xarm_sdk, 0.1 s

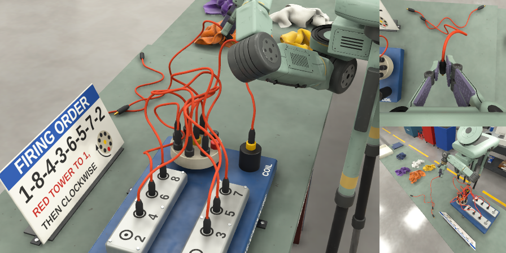R 539 -6 279, 44 6 -90, 15 -99 0, 15. Base. Camera 22 1333 911, 35 -74 -57, -90 -43 0
arm.set_servo_cartesian([538.6, -6.1, 278.9, 179.8, -26.2, 8.5])
arm.set_gripper_position(105)
base.move(0.0, 0.0, 0.0)

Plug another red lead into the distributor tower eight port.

arm.set_servo_cartesian([538.5, -6.2, 279.0, 179.8, -26.2, 8.5])
arm.set_gripper_position(0)
base.move(-5.4, 0.8, 0.0)
